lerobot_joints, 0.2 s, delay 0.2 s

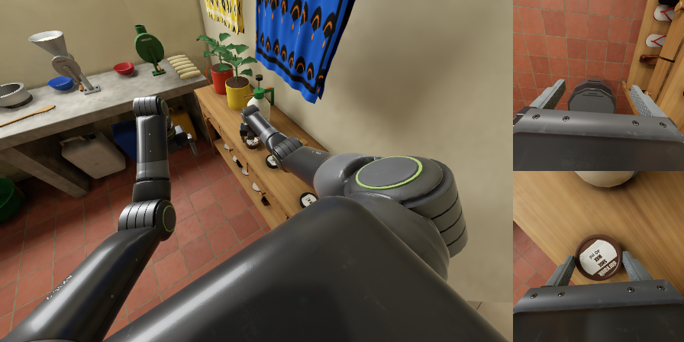R joints 46 19 39 10 -74 32, 690 -376 34, 20 -14 -97, -57 -82 0, 80. L joints 56 -17 61 -4 -115 24, 608 -16 198, 0 0 -100, 0 -100 0, 110. Torso joints 687. Camera 119 -41 688, 49 -31 -82, -53 -85 0
{"right_j1.pos": 46.0, "right_j2.pos": 18.8, "right_j3.pos": 39.1, "right_j4.pos": 9.9, "right_j5.pos": -73.8, "right_j6.pos": 31.8, "right_grip.pos": 73, "left_j1.pos": 56.2, "left_j2.pos": -16.7, "left_j3.pos": 61.4, "left_j4.pos": -4.3, "left_j5.pos": -115.0, "left_j6.pos": 23.7, "left_grip.pos": 100, "t1.pos": 687.3}

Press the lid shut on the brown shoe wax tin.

{"right_j1.pos": 46.5, "right_j2.pos": 18.6, "right_j3.pos": 37.0, "right_j4.pos": 9.8, "right_j5.pos": -72.2, "right_j6.pos": 31.6, "right_grip.pos": 64, "left_j1.pos": 56.2, "left_j2.pos": -16.7, "left_j3.pos": 61.2, "left_j4.pos": -4.2, "left_j5.pos": -114.9, "left_j6.pos": 23.7, "left_grip.pos": 100, "t1.pos": 687.4}
